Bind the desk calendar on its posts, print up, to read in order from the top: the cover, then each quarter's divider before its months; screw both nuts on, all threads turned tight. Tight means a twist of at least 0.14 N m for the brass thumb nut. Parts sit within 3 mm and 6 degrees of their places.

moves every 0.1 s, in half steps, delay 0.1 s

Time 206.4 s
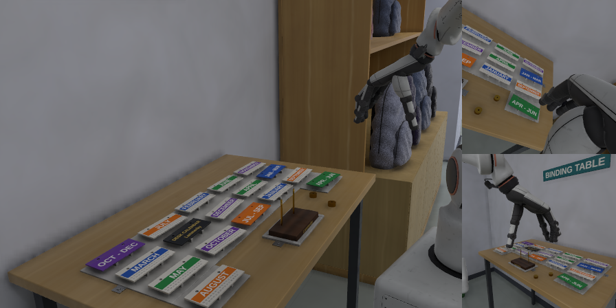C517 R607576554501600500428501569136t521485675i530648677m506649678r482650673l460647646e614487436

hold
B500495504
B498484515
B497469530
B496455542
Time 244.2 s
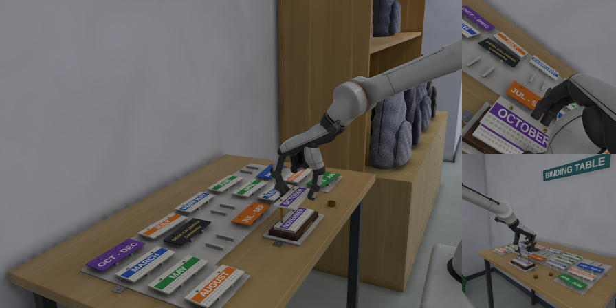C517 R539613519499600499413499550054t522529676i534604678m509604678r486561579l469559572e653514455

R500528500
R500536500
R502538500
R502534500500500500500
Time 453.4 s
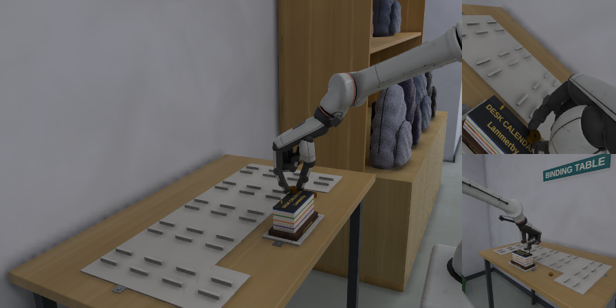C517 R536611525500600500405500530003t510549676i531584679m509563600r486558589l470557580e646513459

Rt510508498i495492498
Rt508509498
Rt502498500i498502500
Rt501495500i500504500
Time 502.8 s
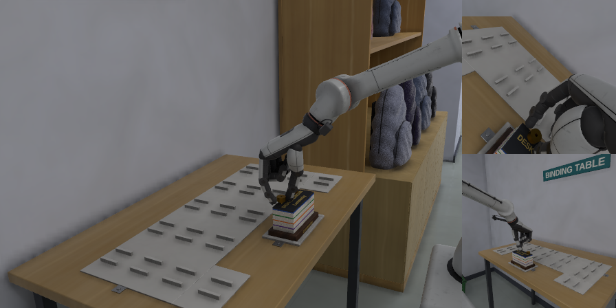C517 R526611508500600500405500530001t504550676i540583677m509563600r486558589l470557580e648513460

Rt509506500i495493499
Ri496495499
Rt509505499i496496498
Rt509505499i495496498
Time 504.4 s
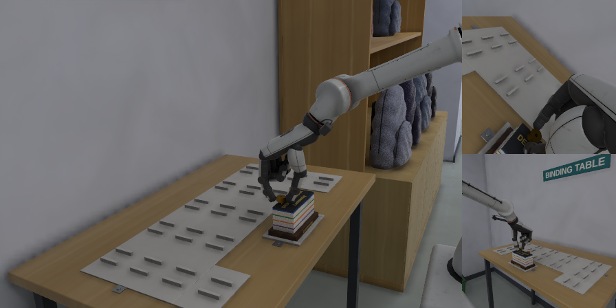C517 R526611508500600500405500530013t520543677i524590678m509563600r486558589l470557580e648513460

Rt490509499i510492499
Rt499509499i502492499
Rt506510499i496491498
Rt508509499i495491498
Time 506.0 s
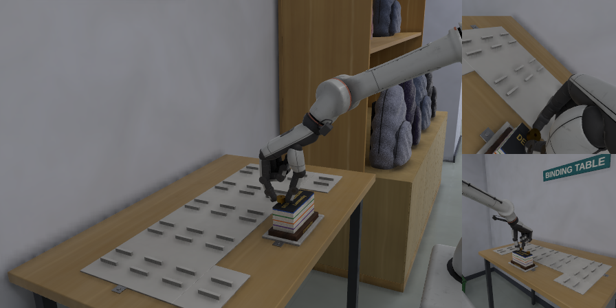C517 R526611508500600500405500530007t522546677i522586678m509563600r486558589l470557580e647513460

Rt494498499i505502499
Rt486502499i512498499
Rt482507500i516494500
Rt487509500i513492500
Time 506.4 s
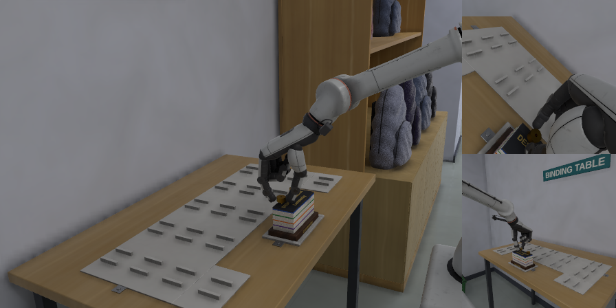C517 R526611508500600500405500530012t517543676i527589677m509563600r486558589l470557580e648513460

Rt495509500i505492500
Rt503509499i498491499
Rt507509499i495490498
Rt508506500i496494499
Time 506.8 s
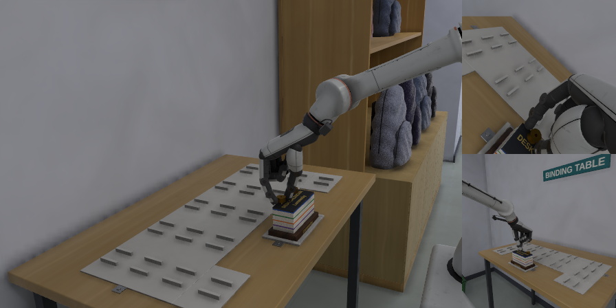C517 R526611508500600500405500530000t505553676i538580677m509563600r486558589l470557580e648513460

Rt507504499i496496498
Rt508504499i495496498
Rt509503499i494496498
Rt511504499i494496498
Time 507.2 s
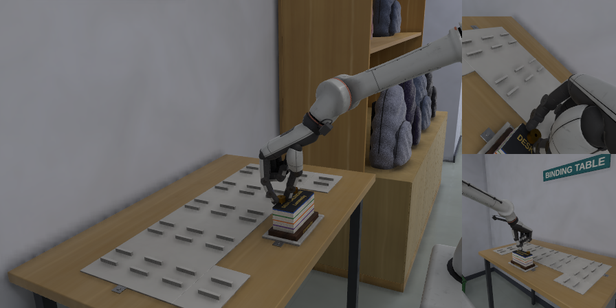C517 R526611508500600500405500530000t508553676i535580678m509563600r486558589l470557580e648513460

Rt512505498i493496497
Rt512506497i493495497
Rt512507497i494494497
hold
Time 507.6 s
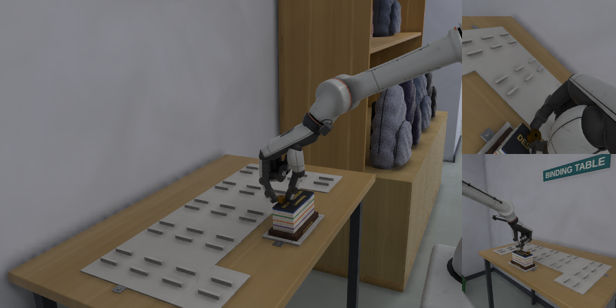C517 R526611508500600500405500530005t515548677i527585678m509563600r486558589l470557580e647513460

Rt505500500i498501500
Rt503497500i499504500
Rt502496500i499505500
Rt497497500i502503500
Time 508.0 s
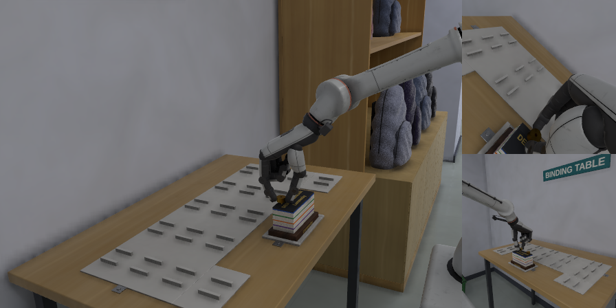C517 R526611508500600500405500530009t522545677i522587678m509563600r486558589l470557580e647513460

Rt489500500i509500500
Rt483505500i515495500
Rt484509500i515492500
Rt491509500i508492500
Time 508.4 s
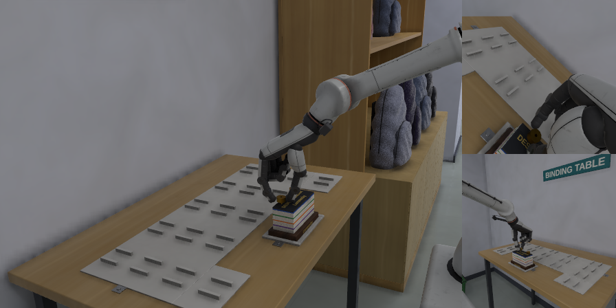C517 R526611508500600500405500530011t513544677i531589678m509563600r486558589l470557580e648513460

Rt500509499i500492499
Rt507510499i496491498
Rt508509499i495491498
Rt508505500i496495499
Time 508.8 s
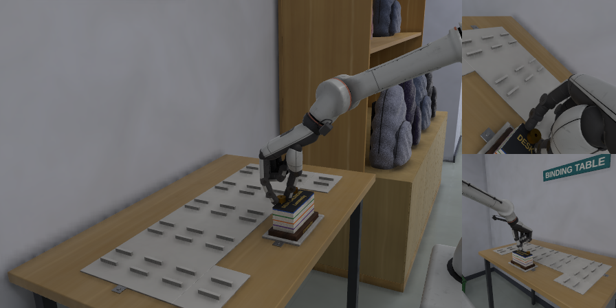C517 R526611508500600500405500530000t505554676i538579677m509563600r486558589l470557580e648513460

Rt508504499i496495498
Rt509504499i495496498
Rt511503498i494496497
Rt513504498i493496497
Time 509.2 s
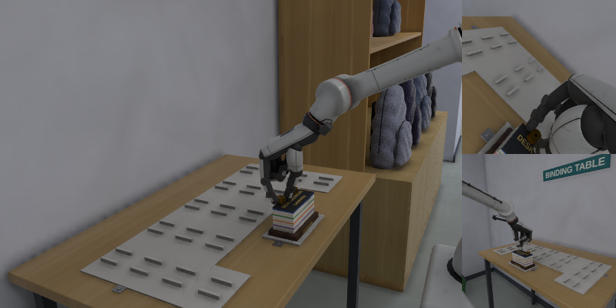C517 R526611508500600500405500530000t507552676i535581678m509563600r486558589l470557580e648513460

Rt514505498i493495497
Rt513507498i493494498
Rt511508498
hold
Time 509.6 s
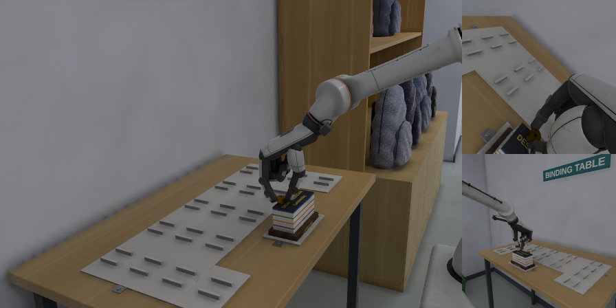C517 R526611508500600500405500530006t517547677i525586678m509563600r486558589l470557580e647513460

Rt504498500i499502500
Rt502495500i499505500
Rt500496500i500505500
Rt492498500i506502500
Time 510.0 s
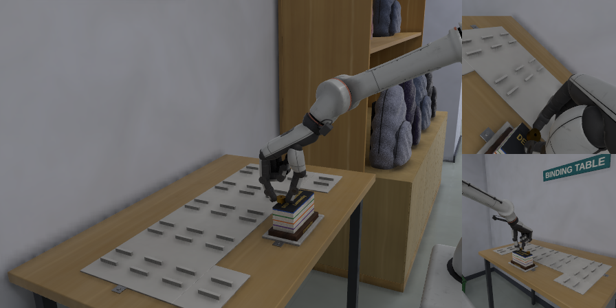C517 R526611508500600500405500530009t523545677i522588678m509563600r486558589l470557580e648513460

Rt485503500i513497500
Rt482508500i516493500
Rt488509499i511491499
Rt497509499i504492499
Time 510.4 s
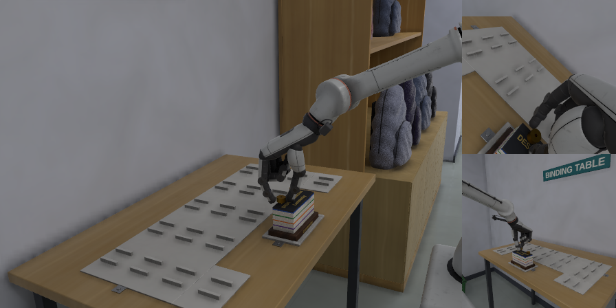C517 R526611508500600500405500530009t509545677i535587678m509563600r486558589l470557580e648513460

Rt505509499i497491498
Rt508509499i495491498
Rt508505500i496495499
Ri496496499
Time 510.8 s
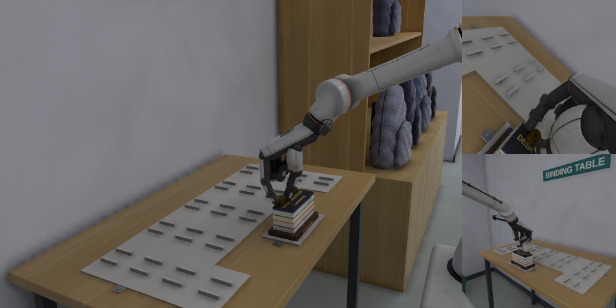C517 R526611508500600500405500530000t506554676i537578677m509563600r486558589l470557580e648513460

Rt508503499i495496498
Rt509503499i494497498
Rt511504498i493496497
Rt512505498i493496498
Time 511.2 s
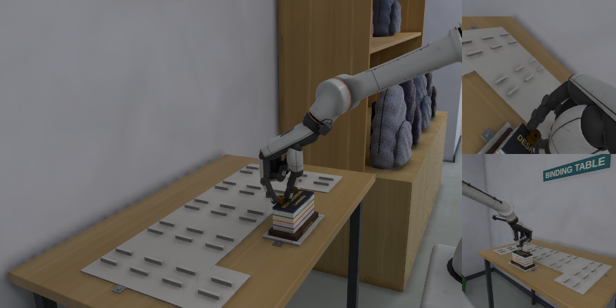C517 R526611508500600500405500530000t509551677i533581678m509563600r486558589l470557580e648513460

Rt512506498i493495498
Rt512508498i495493498
Rt510509497
Rt505500499i498501499
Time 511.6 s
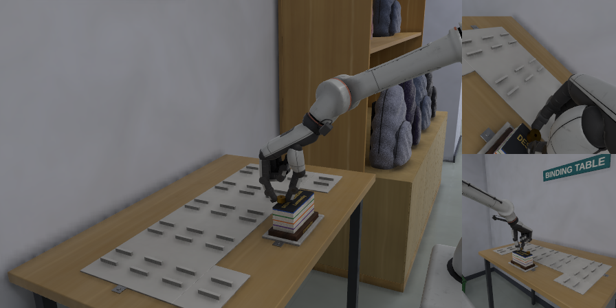C517 R526611508500600500405500530007t518546677i524585678m509563600r486558589l470557580e647513460

Rt503497499i499504499
Rt502496500i499505500
Rt496498500i504503500
Rt488501500i511499500
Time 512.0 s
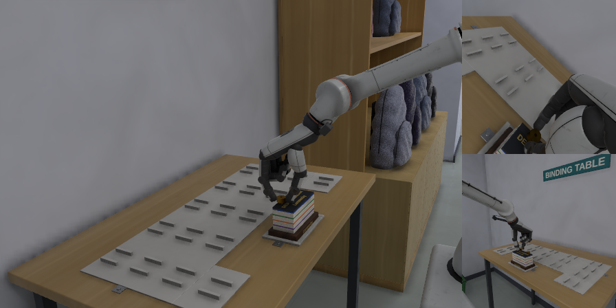C517 R526611508500600500405500530011t523543676i522589677m510563600r486558589l470557580e648513460

Rt483506500i516494500
Rt484509500i514492500
Rt493509500i507492500
Rt502510499i499491499
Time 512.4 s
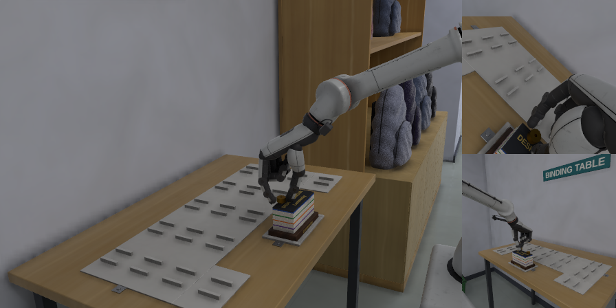C517 R526611508500600500405500530006t506547677i538585678m509563600r486558589l470557580e648513460

Rt508510499i495491498
Rt509506499i495493498
Ri496495498
Rt509504499i496495498
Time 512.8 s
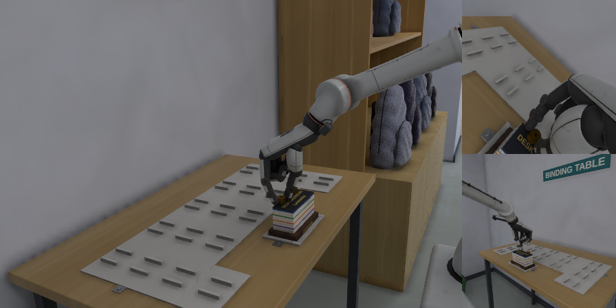C517 R526611508500600500405500530000t506554676i537579678m509563600r486558589l470557580e648513460

Rt510504499i495496498
Rt511504498i493496497
Rt511505498i492495497
Rt511506498i492494497
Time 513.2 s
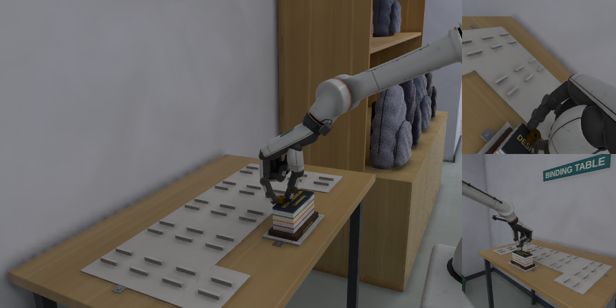C517 R526611508500600500405500530002t511550677i533583678m509563600r486558589l470557580e647513460

Rt511507498i494493498
Rt509508498i496493498
Rt505500500i497501500
Rt504497500i499503500
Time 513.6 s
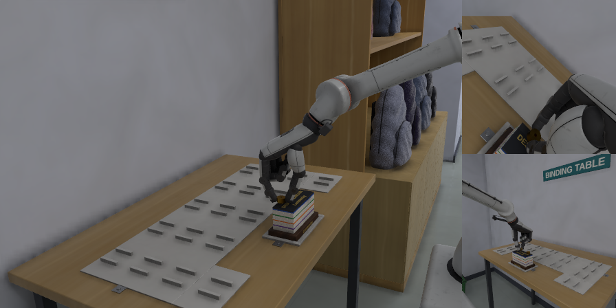C517 R526611508500600500405500530006t520547677i523585678m509563600r486558589l470557580e647513460

Rt503496500i500505500
Rt499497499i502504499
R502500500t490499500i508501500
Rt484504500i514496500
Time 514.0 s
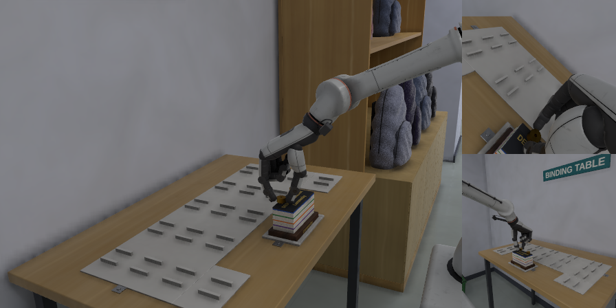C517 R526611508500600500405500530012t523543677i523590678m509563600r486558589l470557580e648513460

Rt482508500i515492500
Rt489509499i509492499
Rt499509499i502492499
Rt506510499i496491498
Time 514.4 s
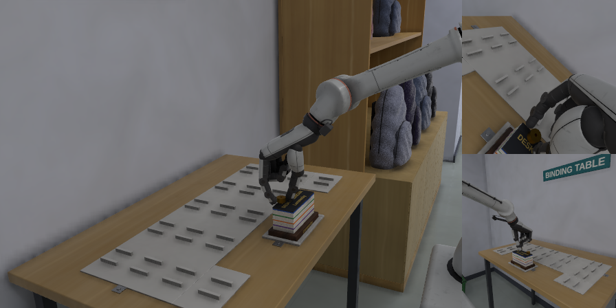C517 R526611508500600500405500530002t504549677i539583677m509563600r486558589l470557580e648513460

Rt508509499i495491498
Rt507505500i496495499
Rt508504500i496496499
Rt509503499i495496498
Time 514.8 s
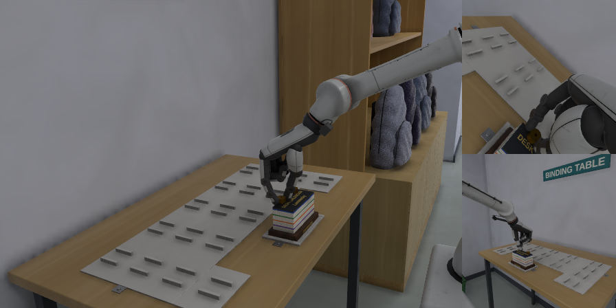C517 R526611508500600500405500530000t507554676i536579677m509563600r486558589l470557580e648513460

Rt510503499i494496498
Rt511504498i493496497
Rt512505498i493495497
Rt512506497i493494497
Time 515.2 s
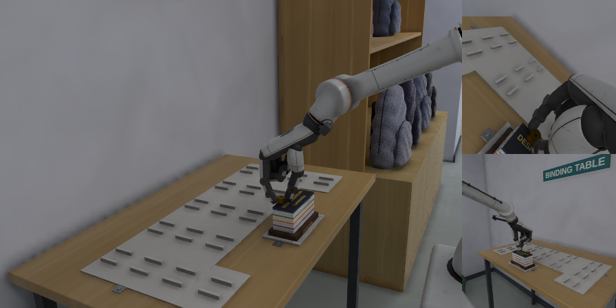C517 R526611508500600500405500530002t511550677i531583678m509563600r486558589l470557580e648513460

Rt512508498
Ri498492498
Rt505499500i499501500
Rt503496499i499504500
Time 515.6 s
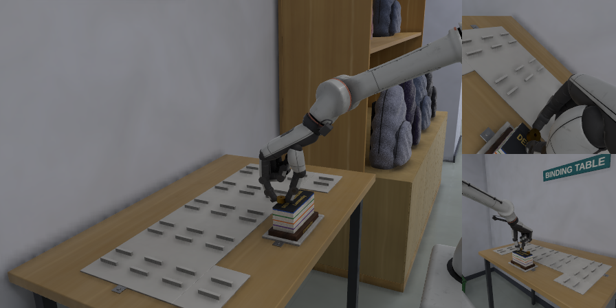C517 R526611508500600500405500530007t521546677i523586678m509563600r486558589l470557580e647513460

Rt501496500i499504500
Rt494498500i505502500
Rt486502500i512498500
Rt482507500i516494500
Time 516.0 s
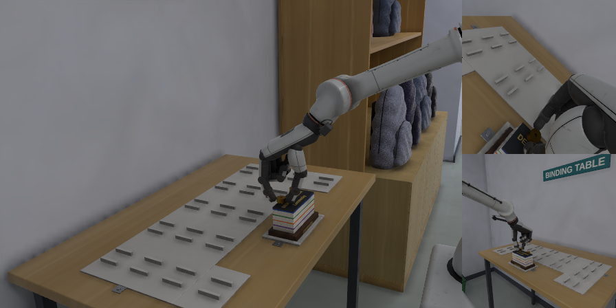C517 R526611508500600500405500530013t522543677i523590678m509563600r486558589l470557580e648513460

Rt487509500i513492500
Rt495509499i505492499
Rt503510499i498491498
Rt507510499i494490498
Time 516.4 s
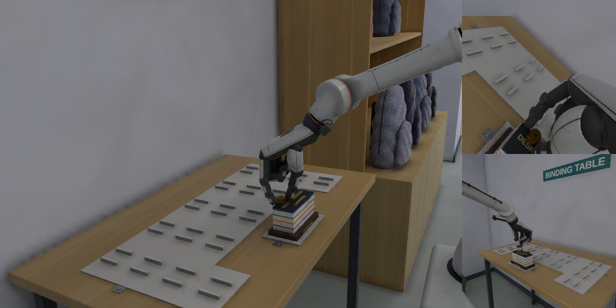C517 R526611508500600500405500530001t504551677i540582678m509563600r486558589l470557580e648513460

Rt508505500i495494499
Rt508504500
Rt509504499i496496498
Rt509504498i495496497
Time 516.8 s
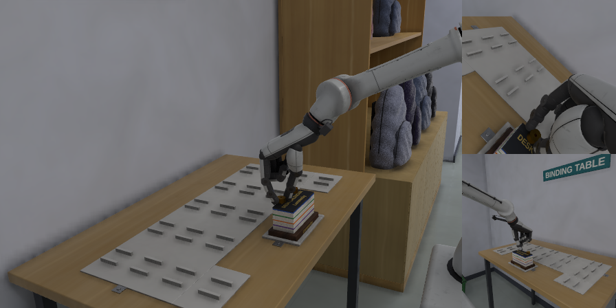C517 R526611508500600500405500530000t507553677i536580678m509563600r486558589l470557580e648513460

Rt510504498i493496497
Rt511505498i493495497
Rt512506498i493494498
Rt511507498i494493498
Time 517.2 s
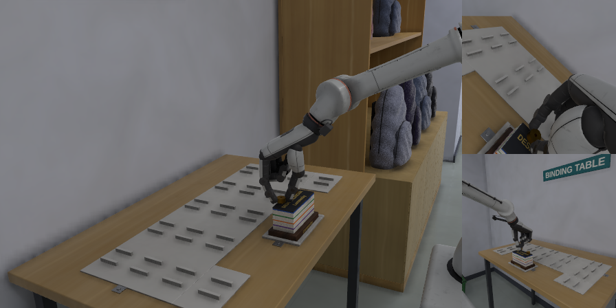C517 R526611508500600500405500530003t513549676i529584678m509563600r486558589l470557580e648513460

Rt510508498
Rt505499500i497501500
Rt503497500i499504500
Rt502496499i499505499
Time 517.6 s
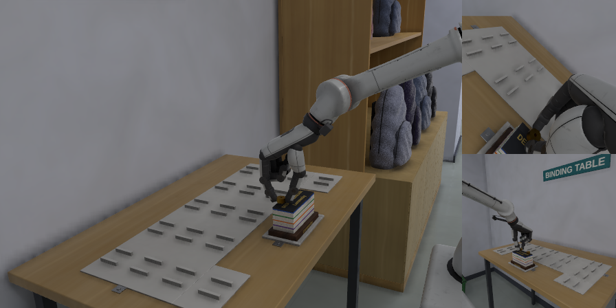C517 R526611508500600500405500530007t522546677i522586678m509563600r486558589l470557580e648513460

Rt497497499i503503499
Rt489500500i509500500
Rt483505500i515495500
Rt483509500i515492500
